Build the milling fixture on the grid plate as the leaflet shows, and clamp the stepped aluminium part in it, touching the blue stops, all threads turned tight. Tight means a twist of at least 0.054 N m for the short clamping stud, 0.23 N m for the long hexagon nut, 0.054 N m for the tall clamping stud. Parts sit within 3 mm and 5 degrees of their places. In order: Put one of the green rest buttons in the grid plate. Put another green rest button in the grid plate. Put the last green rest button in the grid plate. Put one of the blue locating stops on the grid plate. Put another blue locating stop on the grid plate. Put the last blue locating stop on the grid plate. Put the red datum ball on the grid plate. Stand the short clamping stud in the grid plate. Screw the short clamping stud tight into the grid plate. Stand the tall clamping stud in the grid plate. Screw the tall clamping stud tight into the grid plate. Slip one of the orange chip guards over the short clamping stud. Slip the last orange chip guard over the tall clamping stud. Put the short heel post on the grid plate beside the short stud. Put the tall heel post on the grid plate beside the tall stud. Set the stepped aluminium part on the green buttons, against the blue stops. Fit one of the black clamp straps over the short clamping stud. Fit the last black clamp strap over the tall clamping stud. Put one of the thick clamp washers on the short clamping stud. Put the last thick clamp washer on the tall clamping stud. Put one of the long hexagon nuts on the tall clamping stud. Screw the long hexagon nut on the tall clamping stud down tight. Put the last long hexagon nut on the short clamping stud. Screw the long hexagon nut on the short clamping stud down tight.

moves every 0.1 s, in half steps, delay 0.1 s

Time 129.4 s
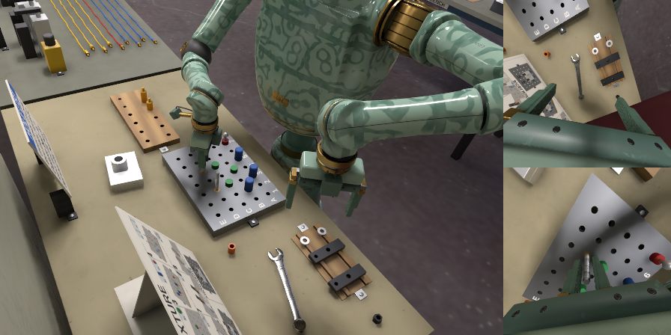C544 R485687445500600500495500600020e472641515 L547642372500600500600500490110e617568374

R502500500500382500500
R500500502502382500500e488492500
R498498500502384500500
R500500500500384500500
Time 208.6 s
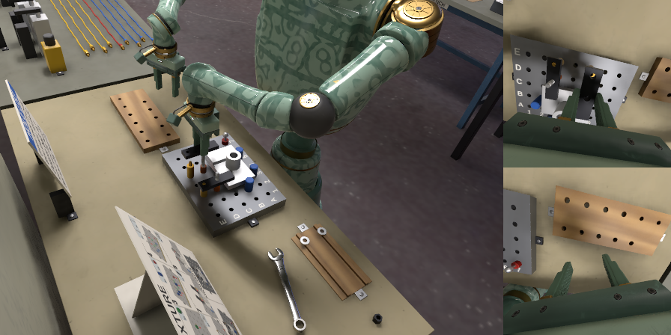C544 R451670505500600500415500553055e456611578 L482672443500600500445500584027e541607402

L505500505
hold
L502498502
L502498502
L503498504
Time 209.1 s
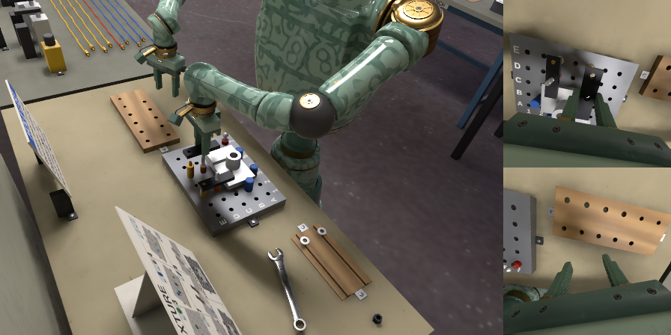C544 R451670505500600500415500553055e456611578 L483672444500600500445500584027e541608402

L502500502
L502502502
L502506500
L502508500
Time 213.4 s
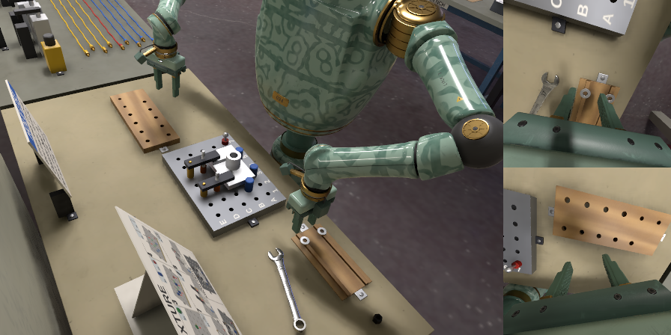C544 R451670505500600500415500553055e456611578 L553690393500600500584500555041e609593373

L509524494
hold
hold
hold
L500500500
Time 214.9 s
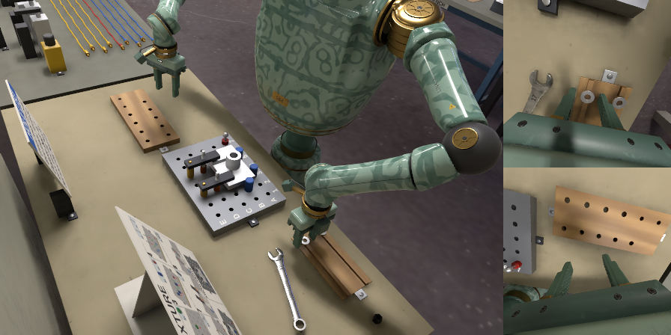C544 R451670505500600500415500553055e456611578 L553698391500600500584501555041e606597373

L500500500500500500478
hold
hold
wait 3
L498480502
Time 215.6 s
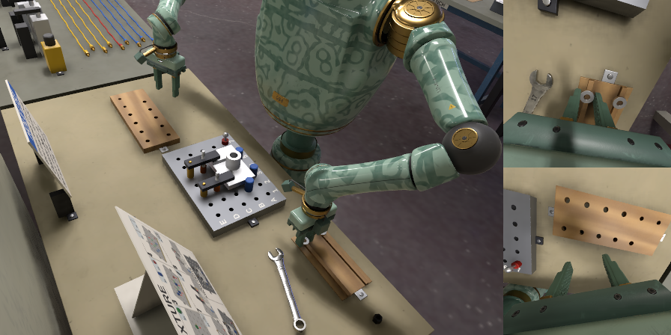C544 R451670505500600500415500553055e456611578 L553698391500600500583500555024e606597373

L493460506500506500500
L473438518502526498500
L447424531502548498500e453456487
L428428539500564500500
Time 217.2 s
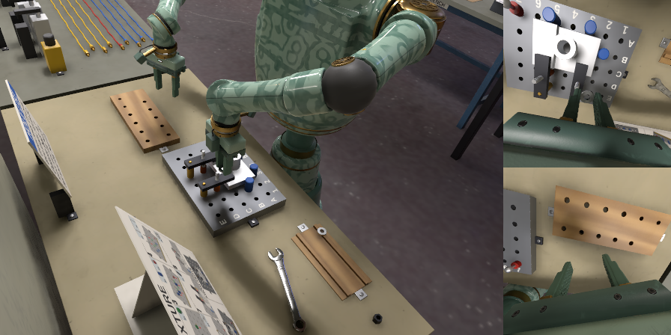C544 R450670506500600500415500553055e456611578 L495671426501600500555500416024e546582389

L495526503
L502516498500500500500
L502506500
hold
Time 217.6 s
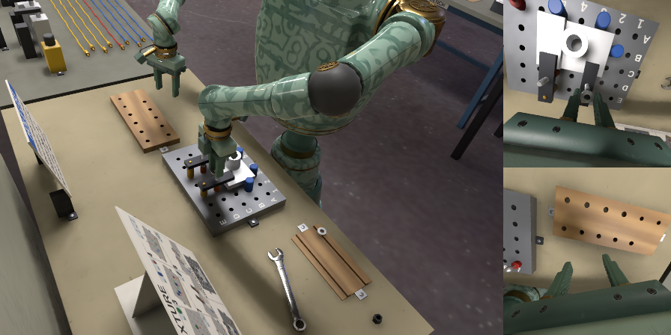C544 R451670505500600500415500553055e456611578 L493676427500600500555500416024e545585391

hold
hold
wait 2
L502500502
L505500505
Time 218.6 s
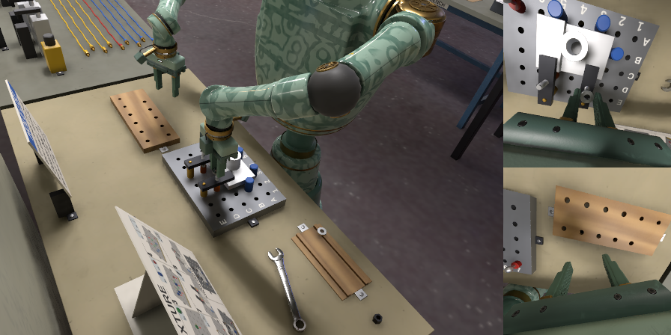C544 R451670506500600500415500553055e456611578 L494676428500600500555500417024e545585390

L502504502
L500508502
L500510500
L500508500
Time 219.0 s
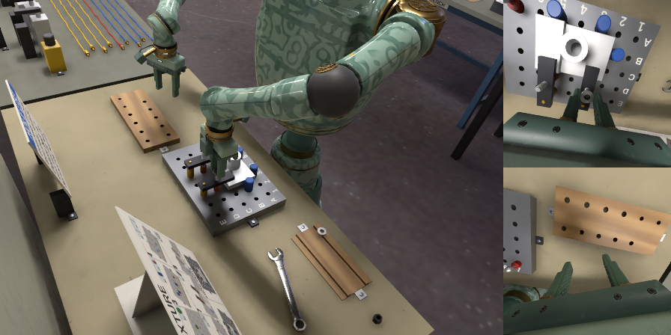C544 R451670506500600500415500553055e456611578 L495678428501600500555500417024e545586391

L500504500
hold
hold
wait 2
L502510500
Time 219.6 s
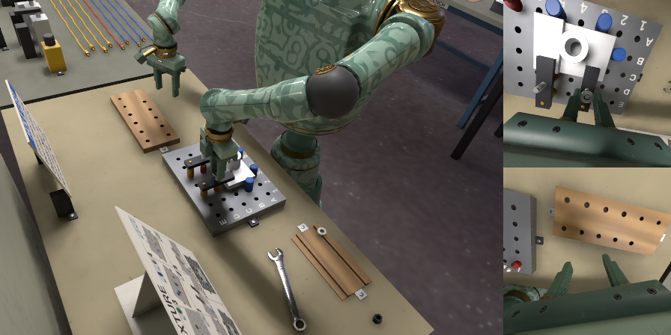C544 R451670505500600500415500553055e456611578 L494678428500600500555500417024e544586391

L502520500
L500522502
L500516502
L500508500
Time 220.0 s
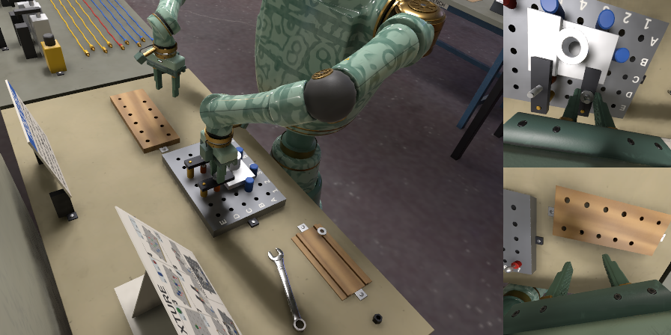C544 R451670505500600500415500553055e456611578 L495683428501600500555500416024e544589392

L502502500500500502511
hold
hold
L500500500
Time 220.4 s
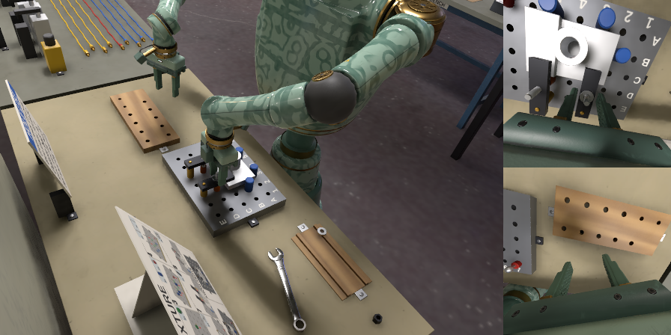C544 R451670506500600500415500553055e456611578 L495683428500600500555500416035e544590391

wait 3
L500482500
L502464500
L508454498
L521456494500496500506
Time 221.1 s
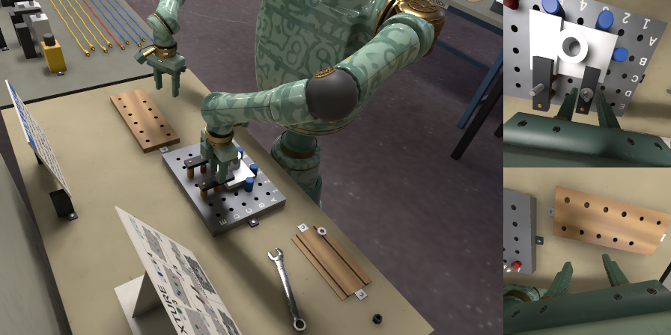C544 R451670506500600500415500553055e456611578 L495678428499600500555500416035e545585390

L557468478500476498500
L593482465500454498500
L610494459500436500500
L612504459500426500500
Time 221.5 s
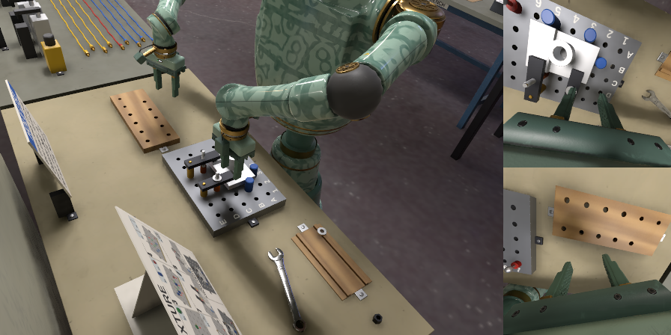C544 R451670506500600500415500553055e456611578 L509672422500600500573500432041e560581380

L607510462500422498500
L603514465500422498500
L601518465500422500500
L601522465500422500500
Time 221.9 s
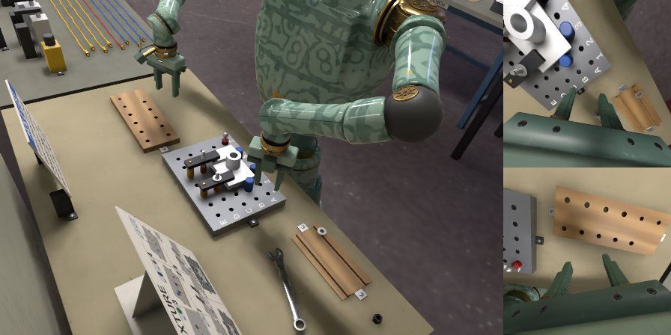C544 R451670506500600500415500553055e456611578 L532675413500600500599501484041e584585372

L605530464500422498500
L607538462500426498500
L603550463500438498500
L591560467500452500500
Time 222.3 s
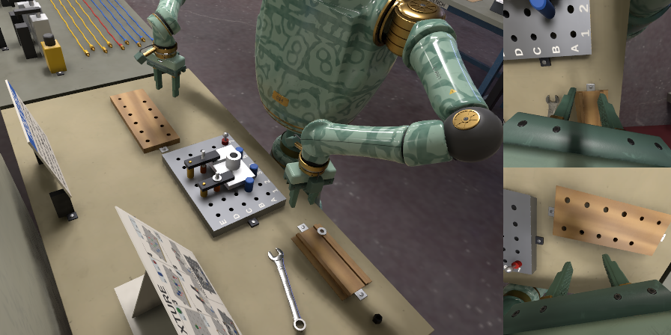C544 R451670505500600500415500553055e456611578 L555682405500600501591500540041e610590372

L563556479498474500500
L531544490
L509526496500500498500
L502508500
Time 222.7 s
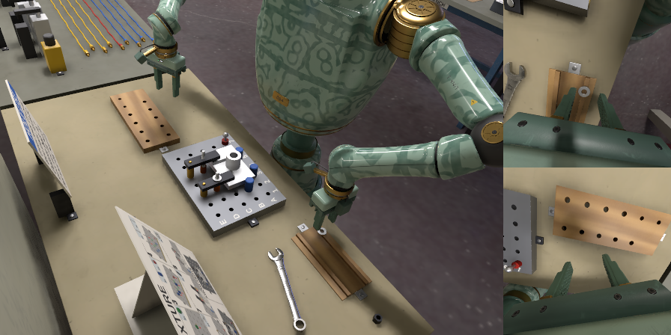C544 R451670506500600500415500553055e456611578 L566693400500600500583500555041e617594374

hold
hold
hold
hold
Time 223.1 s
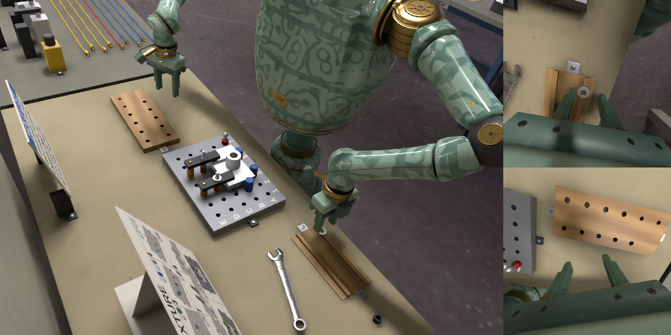C544 R451670505500600500415500553055e456611578 L566694400500600500583500555041e617594374

L497508495
L496516491
L496520493
L498520498
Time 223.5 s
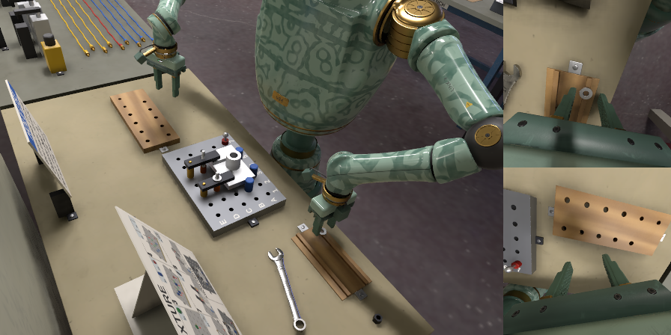C544 R451670505500600500415500553055e456611578 L566697399500600500583500555041e615595374

L500512500
hold
L502500500
L502500500500500500478
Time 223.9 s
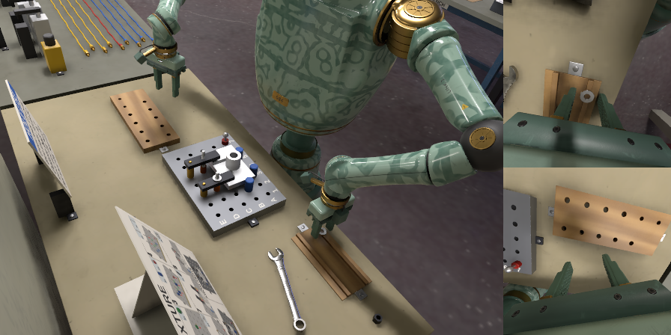C544 R451670505500600500415500553055e456611578 L566698399500600500583500555041e615596374

hold
hold
hold
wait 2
L496480503
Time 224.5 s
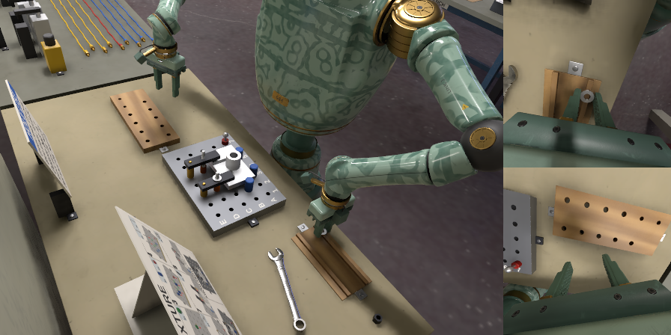C544 R451670505500600500415500553055e456611578 L566698399500600500583500555024e615596374

L489458506500504502500
L467438517500518500500
L441426530500534500500
L417430543500550500500
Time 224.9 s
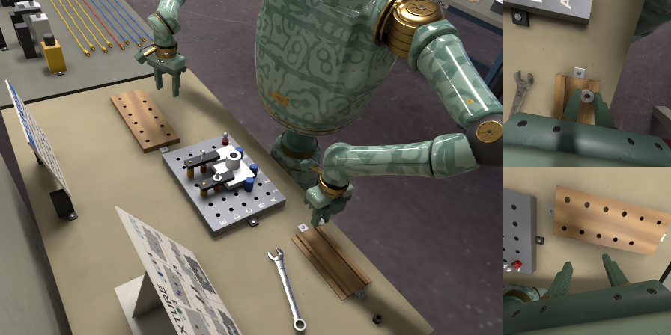C544 R451670506500600500415500553055e456611578 L556684404499600500592501539024e612591373

L404442550500560500500e382472483
L398452551500566498500e366472493
L396458552500568500500e369472506
L395462554502572500500
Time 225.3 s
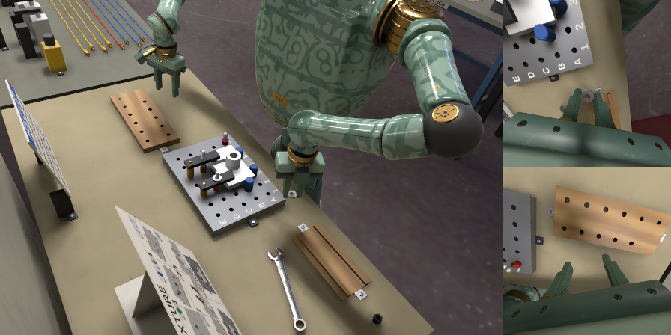C544 R451670505500600500415500553055e456611578 L534674415500600499599500489024e584585372

L395468556502572500500
L393474556502570502500
L393478556500570502500
L393480554500566502500
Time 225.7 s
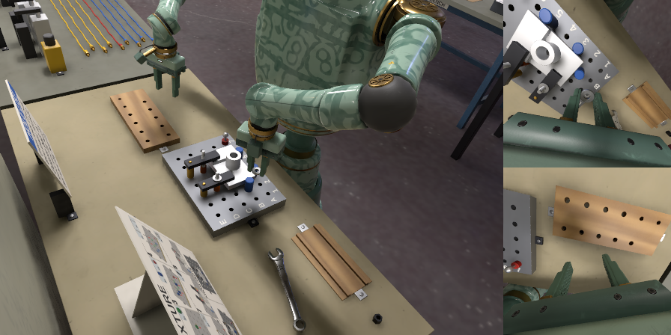C544 R451670505500600500415500553055e456611578 L514669427500600500583500445024e558580381

L393484556500560502500
L391490557500548502500
L395498554500536500500
L417510543500520502500
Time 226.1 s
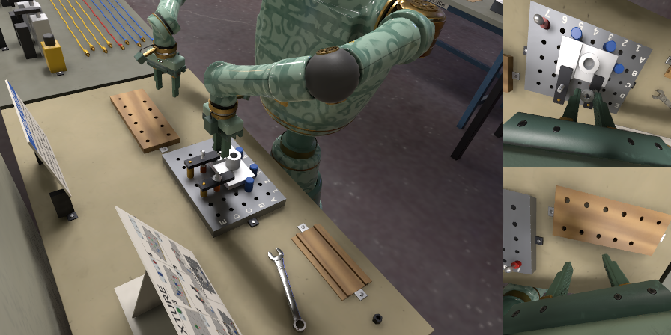C544 R451670506500600500415500553055e456611578 L490667439501600500557499418024e538579396

L445520530
L474528511
L494528501
L501518496
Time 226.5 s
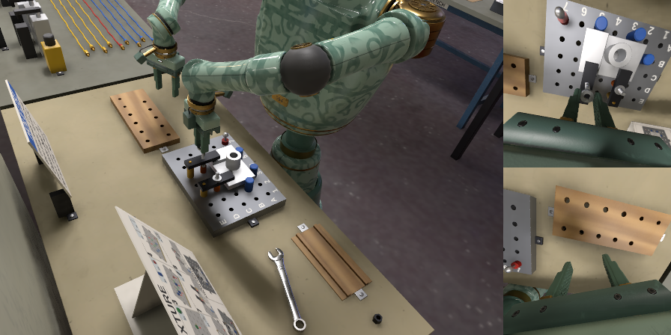C544 R451670506500600500415500553055e456611578 L483672444500600500555500416024e533584403

hold
hold
hold
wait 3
L503500504
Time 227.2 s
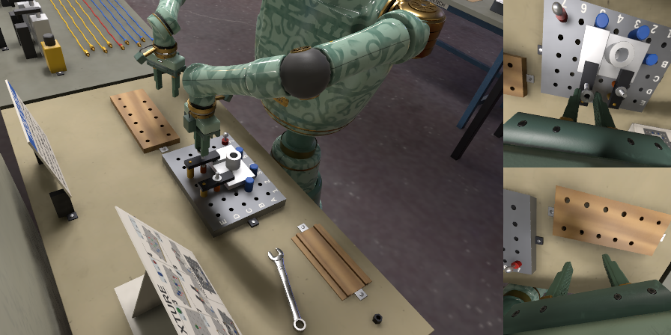C544 R451670506500600500415500553055e456611578 L483673443500600500555500416024e533585403

L505502505
L505502505
L503500505
hold
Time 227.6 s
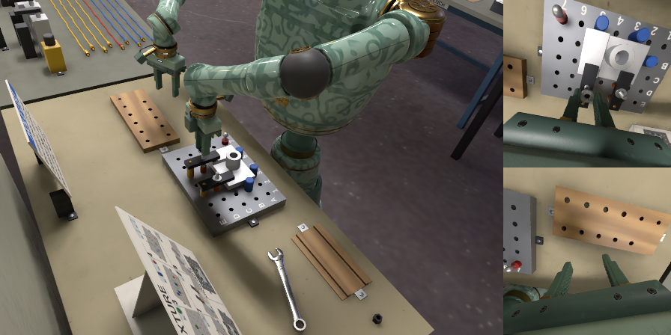C544 R451670506500600500415500553055e456611578 L483673444500600500555500416024e533585403

L502500502
L502504502
L502508500
L500508500
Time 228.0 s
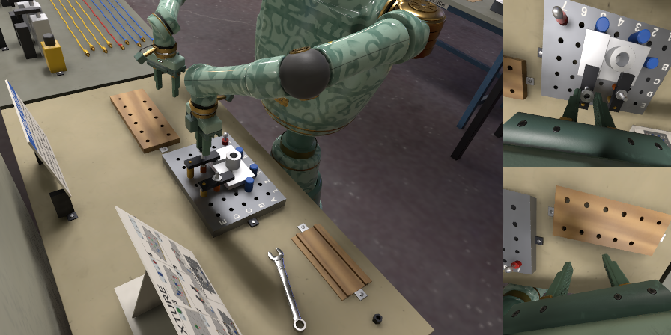C544 R451670506500600500415500553055e456611578 L484674444500600500555500416024e533586403

L500508500
hold
hold
hold
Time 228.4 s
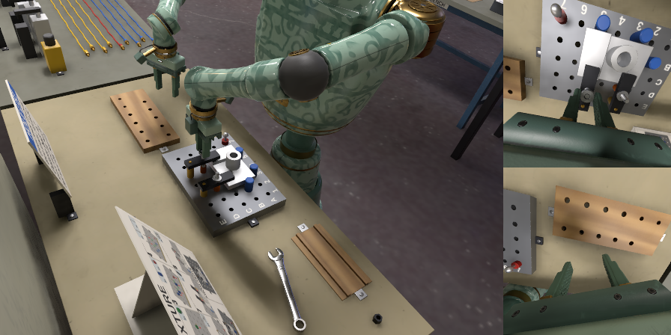C544 R451670506500600500415500553055e456611578 L484675444500600500555500416024e533587404

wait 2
L500510502
L502522502
L502522500
L500516498
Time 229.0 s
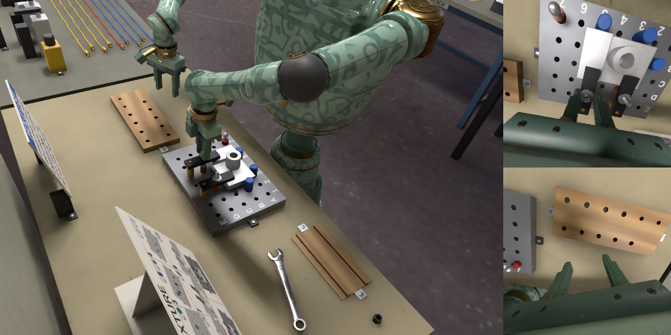C544 R451670506500600500415500553055e456611578 L484679445500600500555500417024e533589404

L500508500
L500502502500500500511
hold
hold
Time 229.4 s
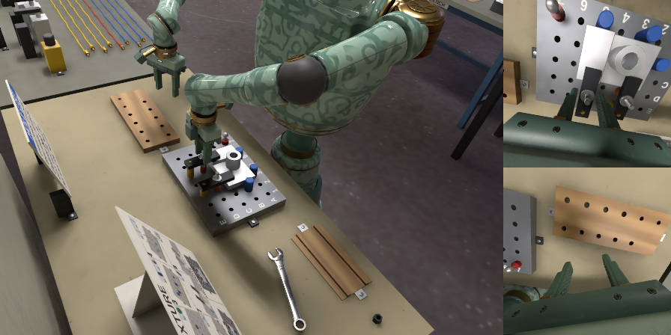C544 R451670506500600500415500553055e456611578 L484680445500600500555500417035e533590405

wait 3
L502484500
L502466498
L505458495
L514460489
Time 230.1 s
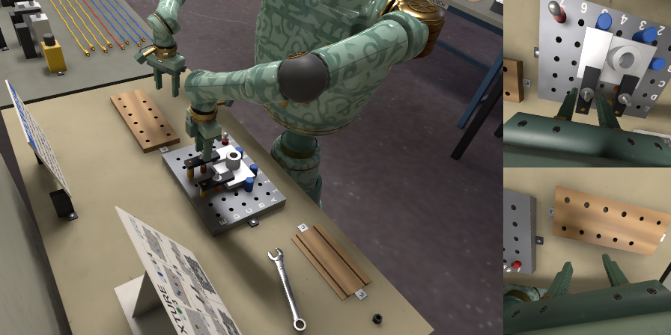C544 R451670506500600500415500553055e456611578 L484675444499600500555500417035e534586403

L538470466500496498500
L566480442500490498500e554480436
L583490426500484500500
L592496418500478500497
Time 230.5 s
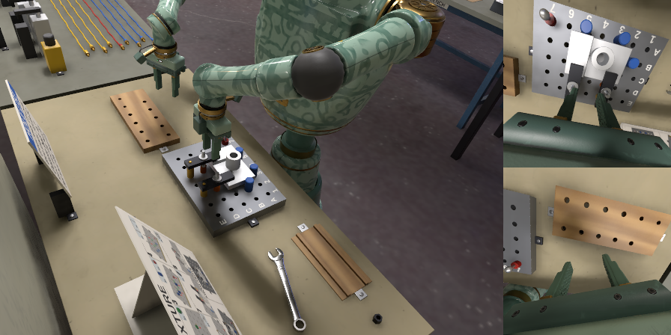C544 R451670506500600500415500553055e456611578 L494670435500600500559500419035e544581390

L593500416500474500500
L593502416500472498500
L593504416500470498500
L594508418500470498500
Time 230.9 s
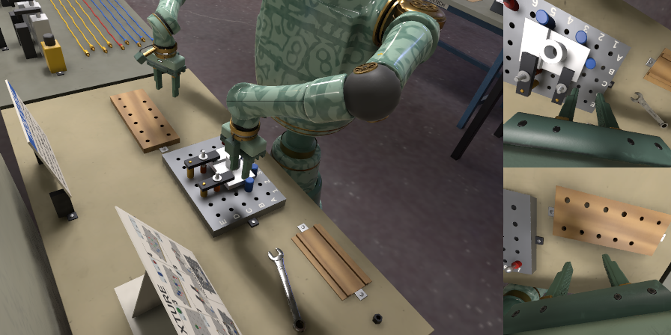C544 R451670506500600500415500553055e456611578 L513669416499600500574500433032e566578377

L595510415500468498500
L593510416500466498500
L592510418500466498500e627520484
L592512418500466498500e627522495
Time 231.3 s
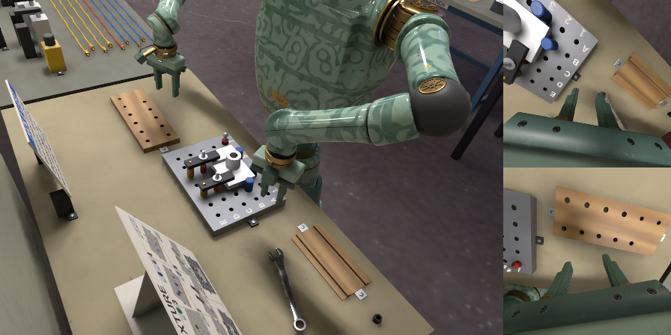C544 R451670505500600500415500553055e456611578 L533671398499600500588501453032e593579370

L594516418500468498500e626524507
L592518418500468498500e615518515
L592518418500468498500e594506520
L590520419498470500500e587508525
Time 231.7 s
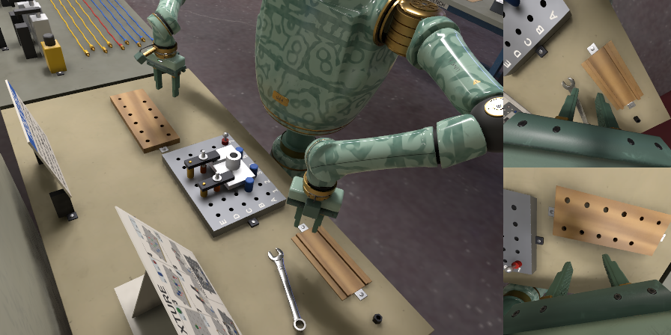C544 R451670505500600500415500553055e456611578 L553675379500600501597500476032e617582373

L590522419498472500500e575514528
L592524418500472498500
L590528419500476498500
L586534421498480500500
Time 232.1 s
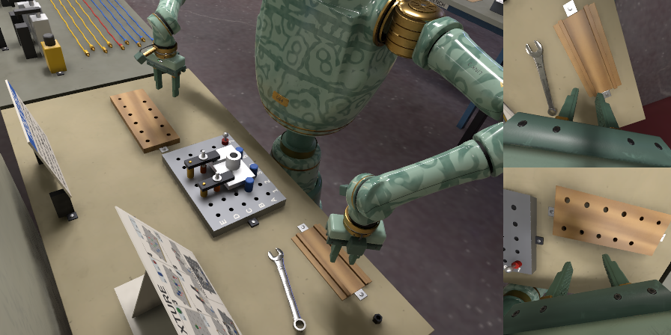C544 R451670506500600500415500553055e456611578 L573680361500600501600500497032e631584378

L583542426498486500500
L574548434
L550546453500498498500
L526538476
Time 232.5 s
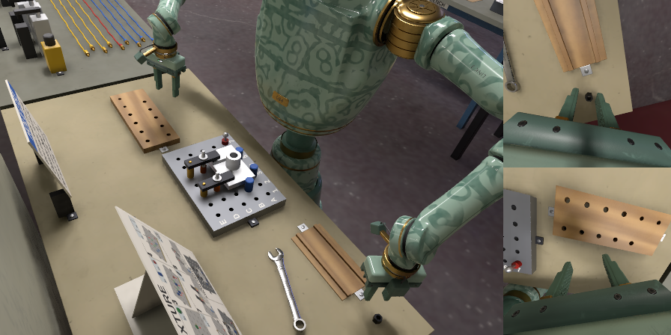C544 R451670505500600500415500553055e456611578 L590690345500600501600500506032e632587379

L509522492498500500500
hold
hold
hold
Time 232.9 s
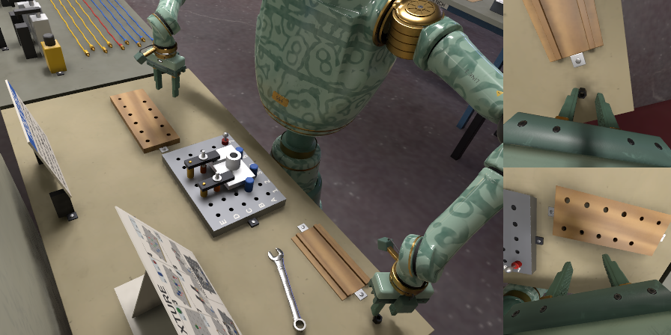C544 R451670506500600500415500553055e456611578 L592694344500600500600500506032e631589379

hold
L498500498500508500500
L497502496500518500500
L495504495500534500500
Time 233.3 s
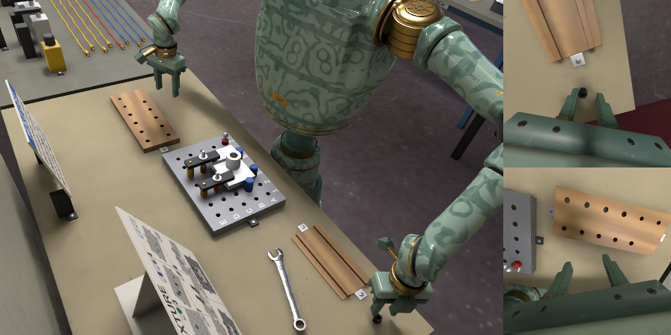C544 R451670506500600500415500553055e456611578 L591694343500600500600500496032e630589378

L493506493500546500500
L493510493500546500500
L495514495502538500500
L498520498502522500500e478506492
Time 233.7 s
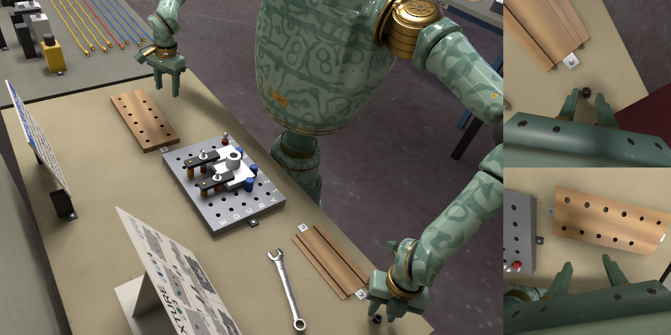C544 R451670505500600500415500553055e456611578 L590697342500600500595500467032e627590377

L500524498
L500516498
L500504502498500500475
hold
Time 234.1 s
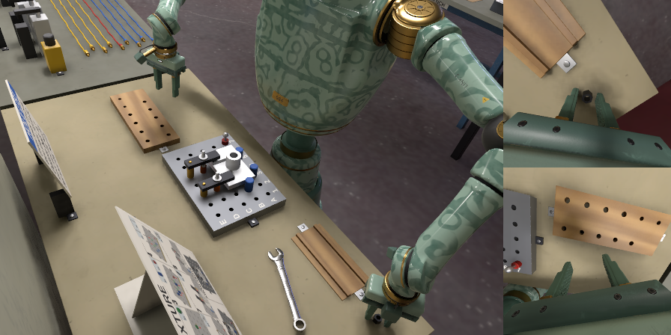C544 R451670505500600500415500553055e456611578 L590700342500600500593500464026e624592376

hold
L500500500
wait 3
L496480503
L490460510500496500500
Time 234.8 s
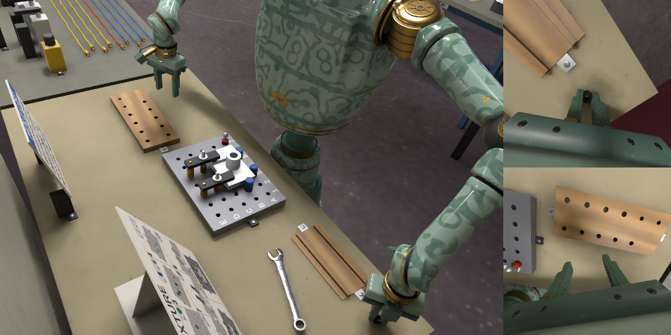C544 R451670505500600500415500553055e456611578 L590700342500600500593500464016e625591377

L468442531500474500500
L445434550500452500500
L435440560500436500500
L431454563502428500500
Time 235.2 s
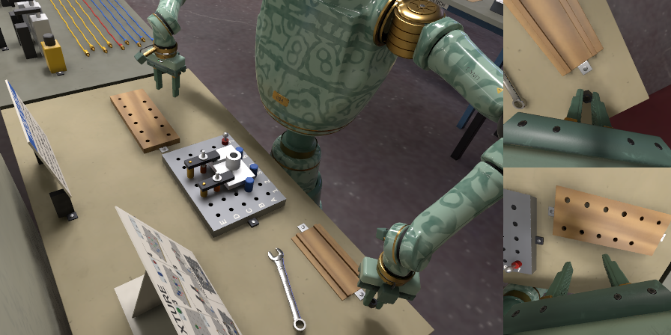C544 R451670506500600500415500553055e456611578 L579685351500600499600500495016e630585378

L433464561502424500500
L434470558500424500500
L438474557500424500500
L442478555500424500500
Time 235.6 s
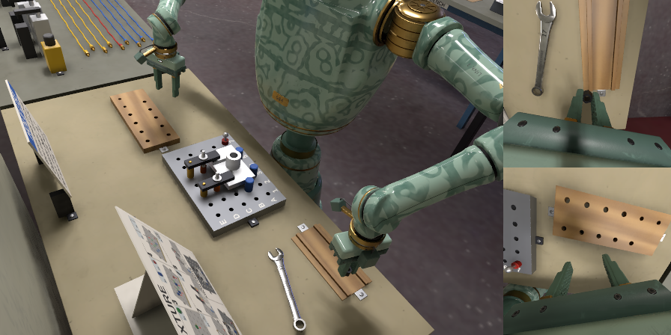C544 R451670505500600500415500553055e456611578 L567679363500600500590500544016e626585376

L443482552500424500500e465500487
L445482552500424500500
L445482550498424500500
L447484550498424500500
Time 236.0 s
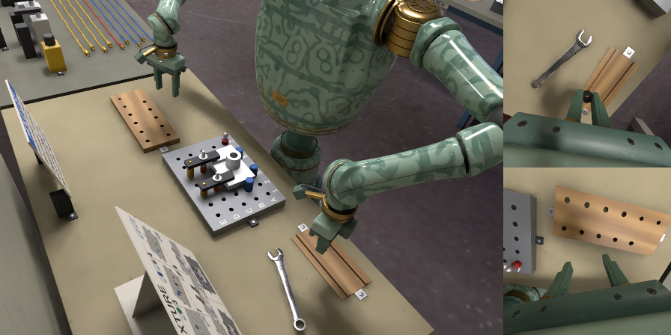C544 R451670505500600500415500553055e456611578 L555675374500600500551500586016e617586373

L447486550500424500500
L447486550500424500500
L447488550500424500500
L448488547498424500500
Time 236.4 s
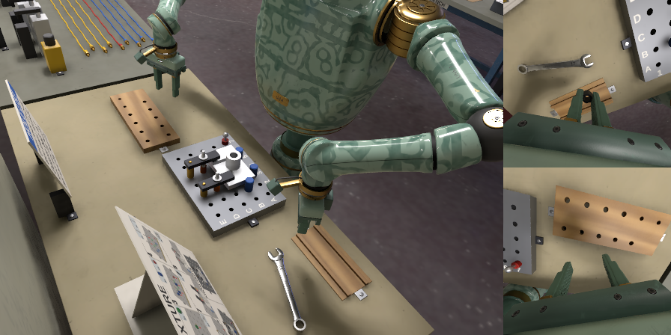C544 R451670505500600500415500553055e456611578 L543672385500600500496500600016e607590372

L448488547498424500500e446514497
L447488550500424502500
L445488550500424500500
L445490550498424500500
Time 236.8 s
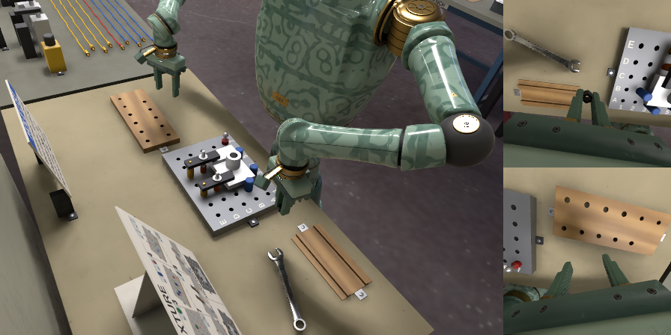C544 R451670505500600500415500553055e456611578 L531669396500600500442500581016e594594372

L445492552498424500500
L443490552500424500500
L441490553500424500500
L440492557498424500500
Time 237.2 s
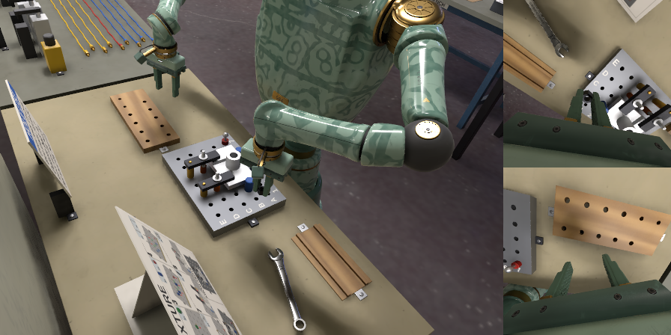C544 R451670506500600500415500553055e456611578 L519667407501600500407500536016e580601375

L437492560498424502500
L431492563498426502500
L426492568498426500500
L421496573500428500500e409510553
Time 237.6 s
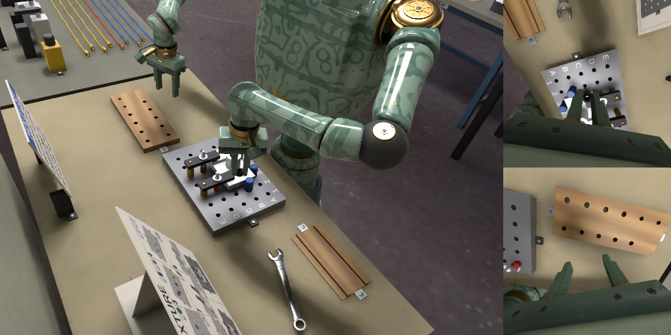C544 R451670505500600500415500553055e456611578 L505666421500600500402500479016e563607384

L414498579500444502500e404496560
L414502579498466502500e407490566
L432510565498484502500e429498561
L450518545
